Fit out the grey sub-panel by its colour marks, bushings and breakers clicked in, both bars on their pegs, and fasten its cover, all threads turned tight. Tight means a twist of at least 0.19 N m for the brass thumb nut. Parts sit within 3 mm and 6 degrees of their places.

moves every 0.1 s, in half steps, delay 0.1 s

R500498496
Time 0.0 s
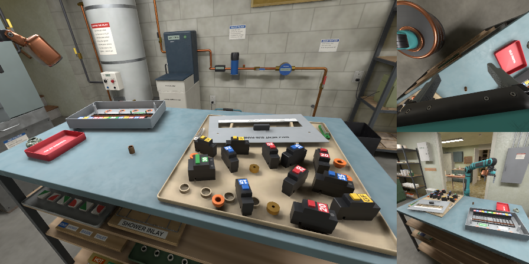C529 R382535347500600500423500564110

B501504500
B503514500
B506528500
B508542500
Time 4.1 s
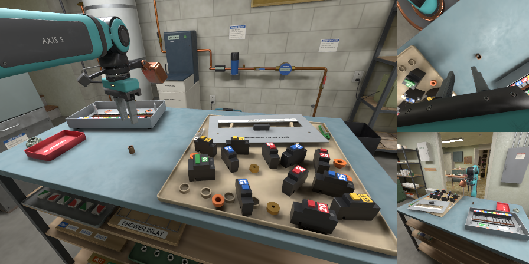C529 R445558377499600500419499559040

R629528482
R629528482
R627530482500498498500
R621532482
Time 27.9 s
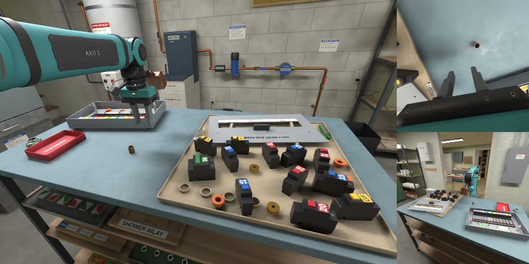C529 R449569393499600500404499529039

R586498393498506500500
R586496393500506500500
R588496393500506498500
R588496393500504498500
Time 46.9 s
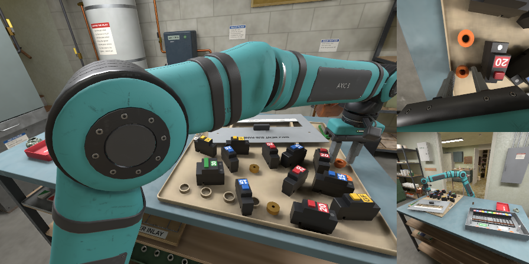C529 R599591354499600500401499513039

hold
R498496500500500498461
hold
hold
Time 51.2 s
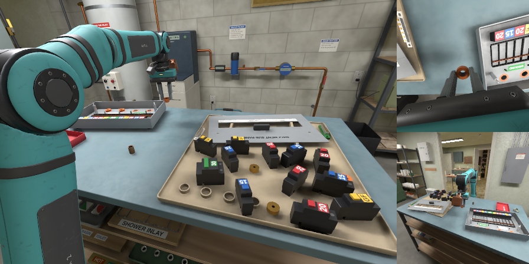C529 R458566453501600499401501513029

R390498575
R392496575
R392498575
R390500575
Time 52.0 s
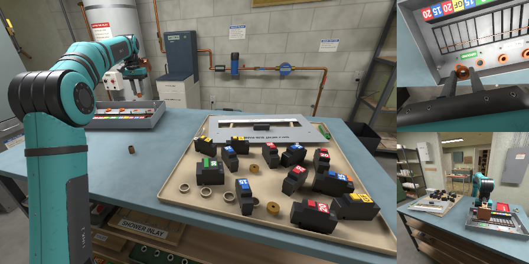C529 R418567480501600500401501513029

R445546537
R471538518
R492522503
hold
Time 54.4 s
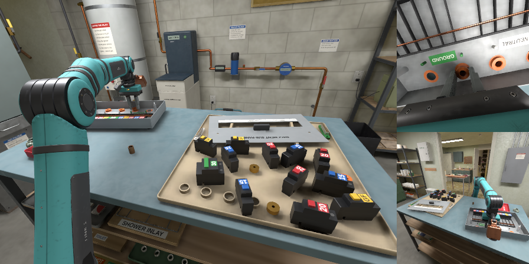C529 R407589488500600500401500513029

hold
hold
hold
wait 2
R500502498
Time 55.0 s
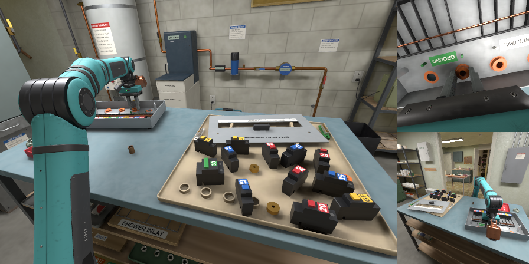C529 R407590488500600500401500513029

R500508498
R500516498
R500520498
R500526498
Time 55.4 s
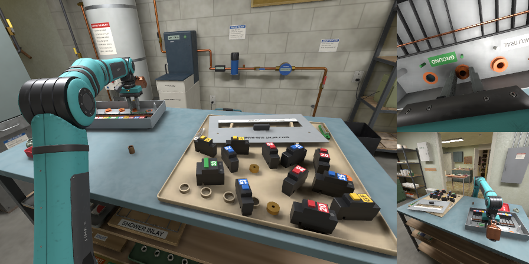C529 R407591488500600500401500513029

R500532498
R500534498
hold
R500520496
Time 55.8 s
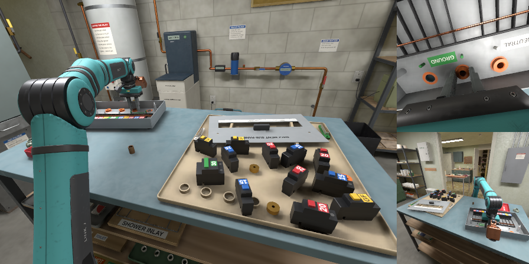C529 R407591488500600500401500513029

R500508496
R500500496
R500494496
hold
hold
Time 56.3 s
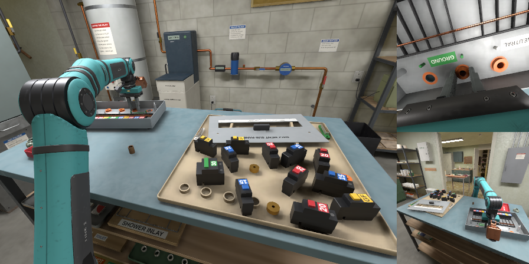C529 R407591488500600500401500513029

hold
R500492496500500500510
hold
hold
R502496498
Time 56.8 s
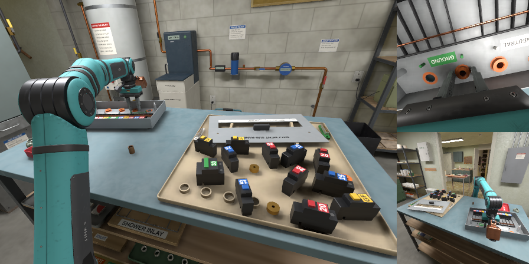C529 R407591488500600500401500513039

R502486498
R502462498
R500430498
R500406498
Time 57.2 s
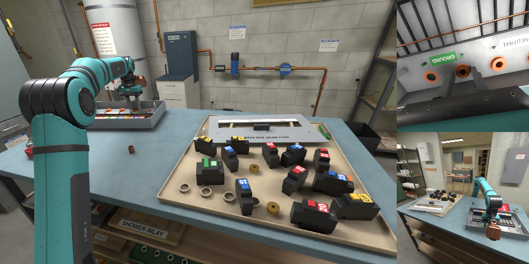C529 R407589488500600500401500513039

R515402487
R537416467
R568440442500498500500
R588464425
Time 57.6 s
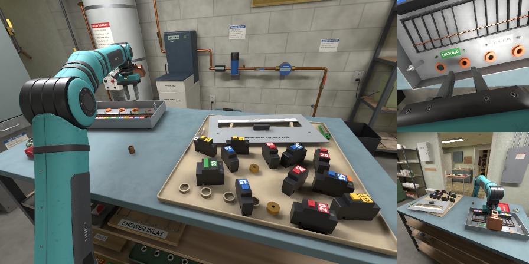C529 R409573486500600500401500513039

R600482416
R603492411
R603496411
R603498411
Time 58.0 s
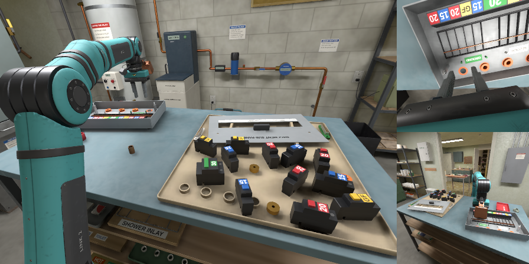C529 R426569472500600500401500512039

R605496411500498498500
R605496411
R603496411500496500500
R603496411
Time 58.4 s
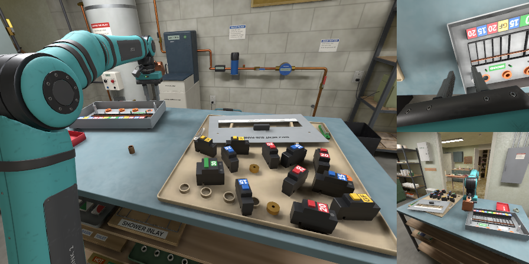C529 R444569457500600500401500511039

R603496411500496500500
R605496413
R605496411500496498500
R605498413
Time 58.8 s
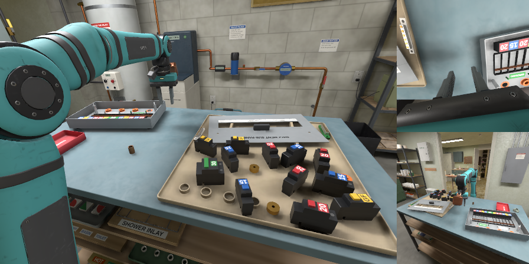C529 R463569442499600500400499509039

R603498411500496498500
R603498411
R603496411500496500500
R605496411500496500500
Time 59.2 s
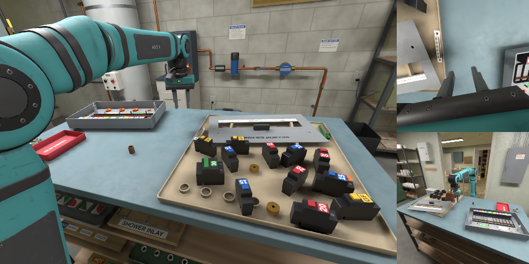C529 R482569427500600500400500507039

R605496413500494498500
R605498411498494498500
R603496411498494498500
R603498411
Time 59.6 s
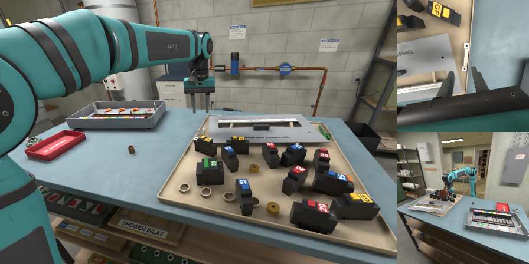C529 R501569411500600500400500504039

R603498413500496500500
R603498413500496500500
R603496413500494498500
R603496413
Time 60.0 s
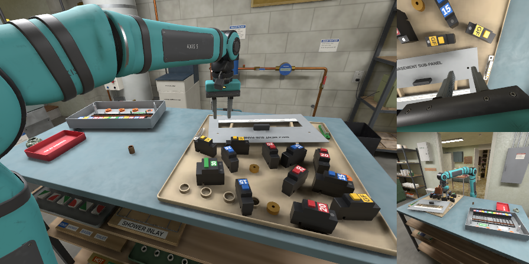C529 R520569396499600500400499501039

R603498413500496498500
R605498413
R605498413500496500500
R603498413
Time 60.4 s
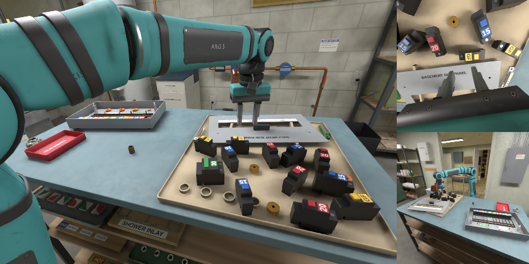C529 R538569381499600500400499499039

R603498413498496498500
R603498413
R603496413
R601498414
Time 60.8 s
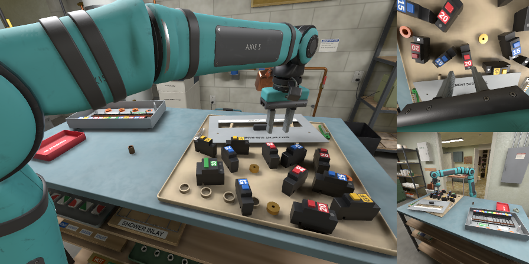C529 R557569366499600500400499497039

R601498414500498498500
R601500414
R600506418
R592512422
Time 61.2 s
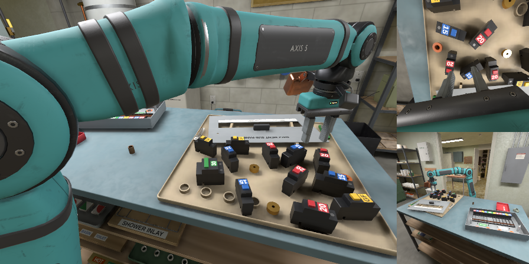C529 R576569350500600501400500496039

R573518438
R547522458498498500500
R524518478
R507510491
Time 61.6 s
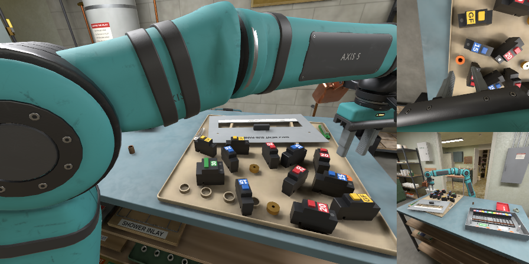C529 R591572339500600500400500495039

hold
hold
hold
hold
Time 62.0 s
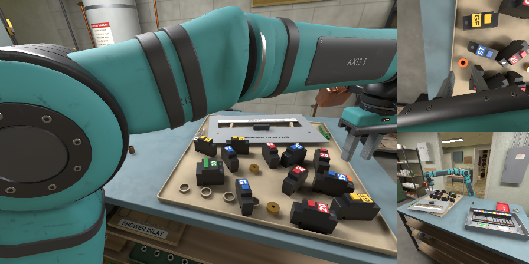C529 R592574338500600500400500495039

hold
R496498502
R494498504
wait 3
R498518498
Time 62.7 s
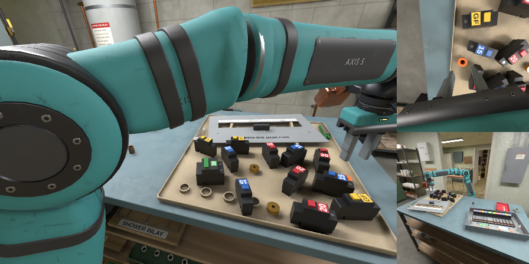C529 R592574338500600500400500495039

R498544498
R498570498
R496580500
R496568500
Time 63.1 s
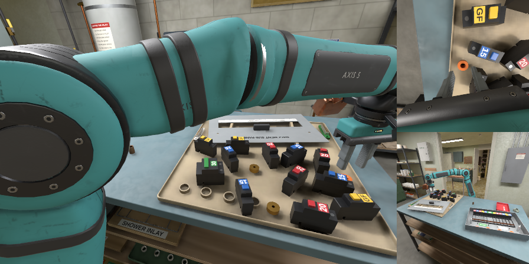C529 R592582338499600500400499495039

R496550500
R498524500
hold
hold
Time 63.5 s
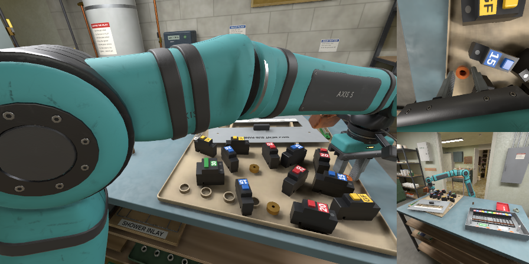C529 R591591338499600500400499495039

R498498498500500500461
hold
hold
hold
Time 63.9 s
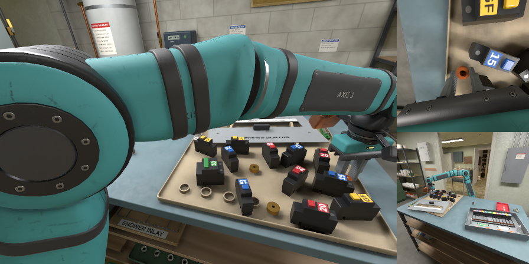C529 R591591338499600500400499495029

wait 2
R498476500
R498450500
R496412500
R490390505
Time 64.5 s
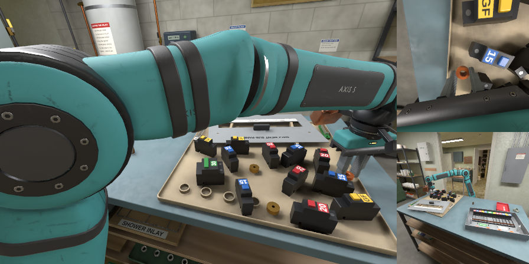C529 R592587338499600500400499495029

R472388522
R449406544
R423438566
R408464580500502500500
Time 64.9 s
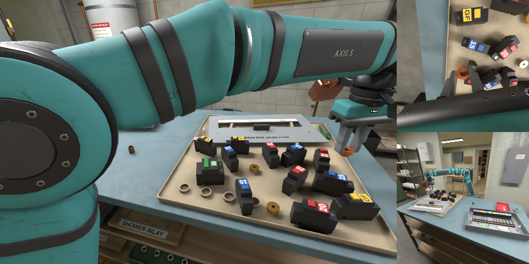C529 R586569343500600500400500495029

R401484588
R399492590
R399498590502502500500
R399498588
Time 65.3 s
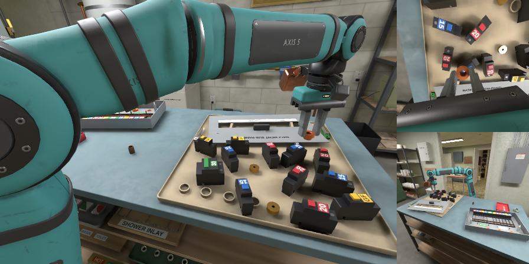C529 R569566358500600499400500496029

R397498589
R397496590500502500500
R397496590
R399498590500504502500
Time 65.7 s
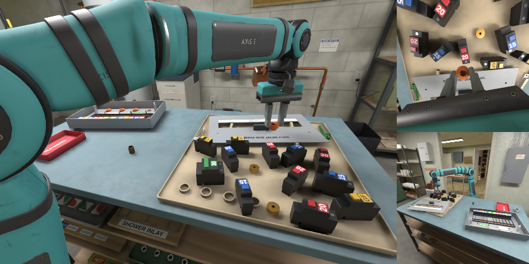C529 R551566374500600499400500497029

R401498588502504502500
R401498588
R399498588502504500500
R399498588
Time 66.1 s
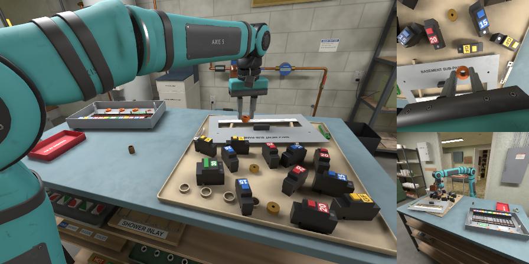C529 R533566390500600499400500499029

R399498590502504500500
R399496588502504502500
R399498588500506502500
R401498588500506502500
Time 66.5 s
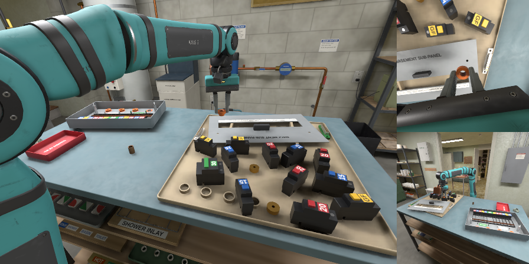C529 R515566406500600500400500502029

R401498590
R401498590502504500500
R399496588502504500500
R399498588502506500500
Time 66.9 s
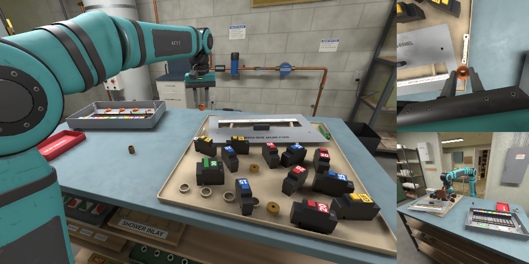C529 R497566422500600499400500505029

R401498588500506502500
R401498588
R403498586500504502500
R401498586
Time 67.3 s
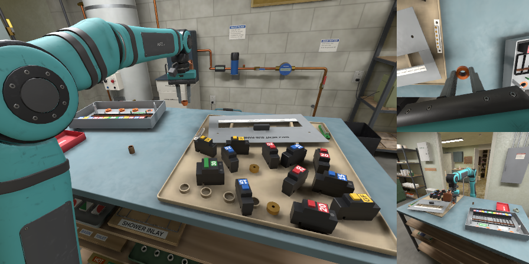C529 R479566438500600499400500508029

R401496586502504500500
R401498588
R401498588502504500500
R403498586
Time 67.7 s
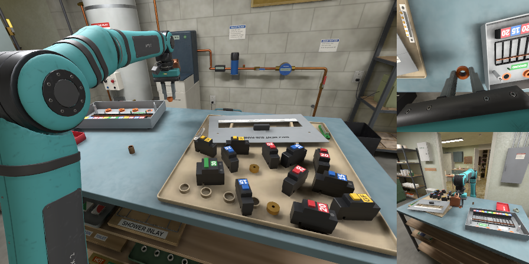C529 R461566454501600500400501510029

R403498586500502502500
R403500586500502502500
R401504586
R402512584
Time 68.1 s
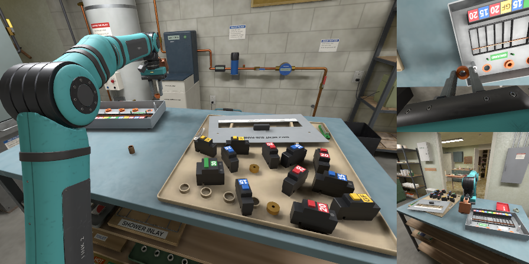C529 R444566470500600500401500512029

R412528575
R427542564
R453546542
R474538520
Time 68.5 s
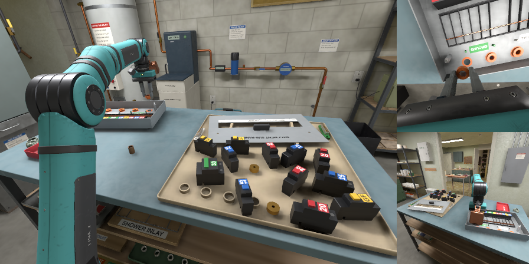C529 R428572484500600499401500512029

R492520505502502500500
hold
hold
hold
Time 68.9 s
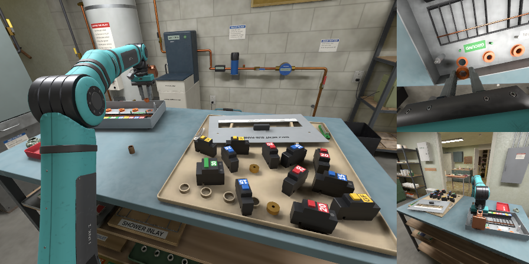C529 R426576486500600500401500513029

hold
hold
R502496496
R504496494
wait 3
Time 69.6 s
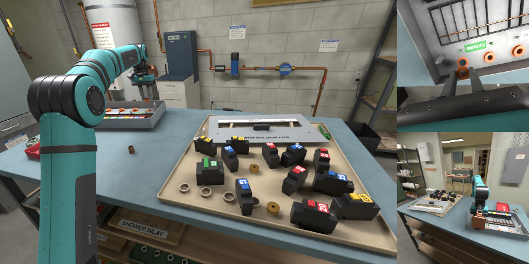C529 R427576485500600500401500513029

R500512498
R500528498
R500550498
R500560498
R500556498
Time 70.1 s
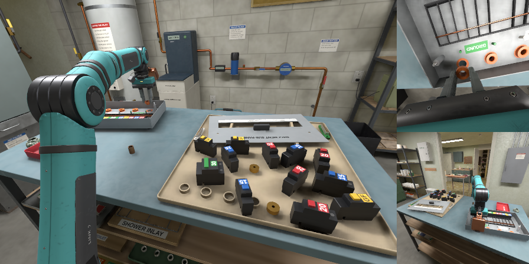C529 R427581485500600500401500513029

R500540496
R500518496
hold
hold
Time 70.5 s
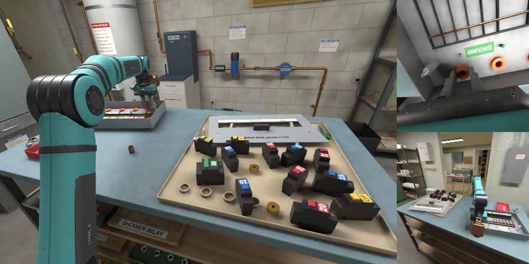C529 R427590485500600500401500513029

hold
R502504498
R502510496
R500518496
R500520498
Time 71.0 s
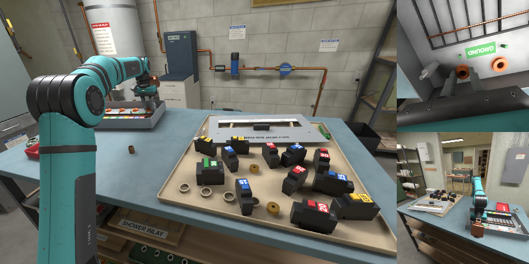C529 R427591485500600500401500513029

R500528498
R500534498
hold
hold
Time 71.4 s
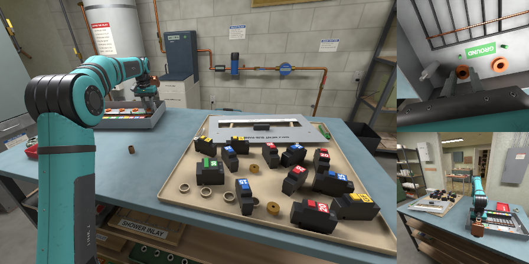C529 R427591485500600501401500513029

R500522498
R500510498498500500500
R500502498
R500494498
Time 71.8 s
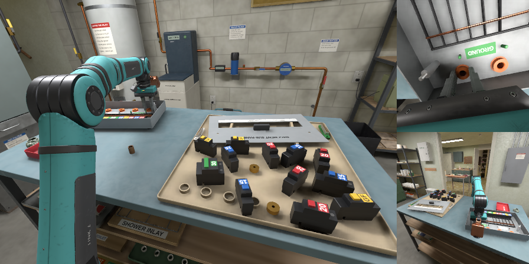C529 R427591485500600500401500513029

hold
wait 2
R500494496500500500510
hold
hold
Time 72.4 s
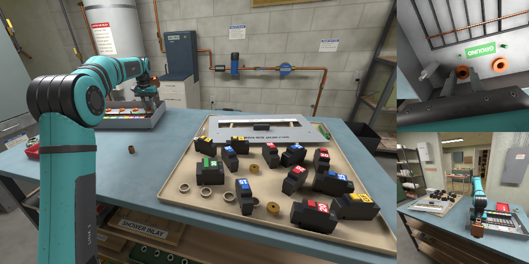C529 R427591485500600500401500513038

hold
R502484498
R502460498
R502430498
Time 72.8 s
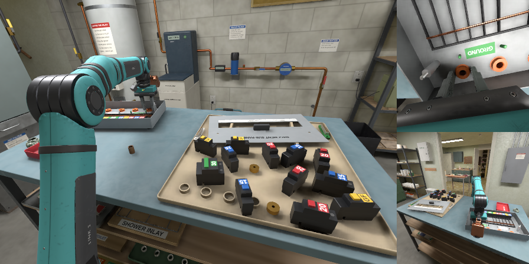C529 R427590485500600500401500513039

R500404498
R513402483
R535416461
R561442433500500500515
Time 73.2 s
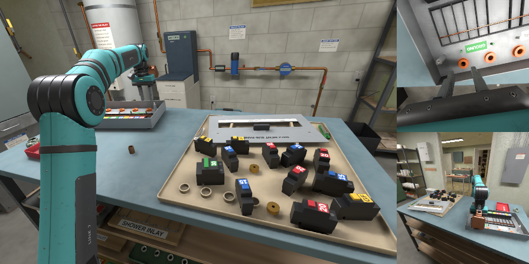C529 R428575484500600500401500513039

R579464413500502500500
R589482403
R594492400
R594496398500504500500
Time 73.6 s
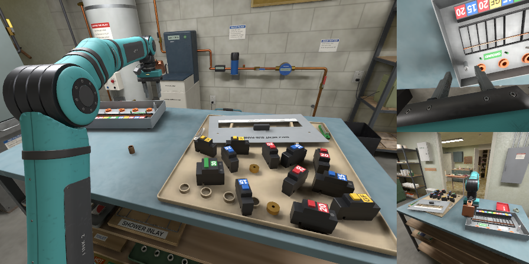C529 R442569470500600500401500513054

R594496398
R594496398500506498500
R594496398500506498500
R594498398500506498500
